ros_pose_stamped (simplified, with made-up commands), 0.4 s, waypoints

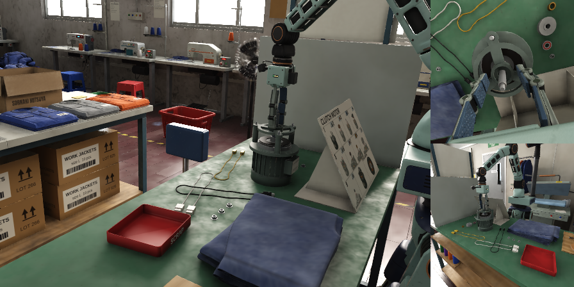R 508 -109 214, 0 0 -100, -1 -100 0, 60. Base. Camera 64 1067 520, 48 -82 -31, -86 -51 5
pose: {position: {x: 0.5085, y: -0.1087, z: 0.2141}, orientation: {x: -1.000, y: 0.003, z: 0.001, w: 0.001}}
gripper: {position: 0.0602}
base: {forward: 0.0000, left: 0.0000, turn_left: 0.000}

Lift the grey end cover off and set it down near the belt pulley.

pose: {position: {x: 0.5085, y: -0.1087, z: 0.2101}, orientation: {x: -1.000, y: -0.002, z: -0.001, w: 0.000}}
base: {forward: 0.0000, left: -0.0003, turn_left: 0.001}
